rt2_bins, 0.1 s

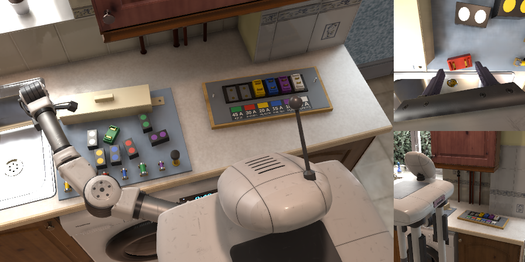R 744 436 65, 1 0 -100, -98 -18 0, 70. Base. Camera -58 200 1252, 49 -14 -86, -30 -95 -1

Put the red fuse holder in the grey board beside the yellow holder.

0 128 128 126 128 128 128 92 128 128 128
